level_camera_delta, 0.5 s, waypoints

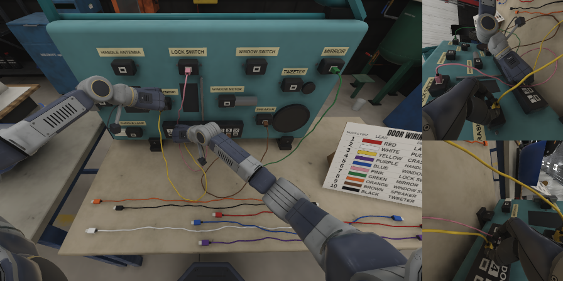R -121 575 534, 0 70 71, -100 4 -4, 3, tips 16 33 124, 16 59 125, 6 45 63, -10 43 56, -22 42 51. L -194 411 533, -1 73 68, -100 1 -2, 4, tips 15 -33 125, 16 -58 126, 7 -45 63, -10 -43 56, -22 -42 51. Base. Head 0 48. Camera 709, 0 75 67, 100 0 0

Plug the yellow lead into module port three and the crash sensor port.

R500501502500500500497t500509497i502493497m500499507r500498506l500499503 L501500503500500500496t499501500i500499500m500500500r500500500l501500500 B500500500 E501500
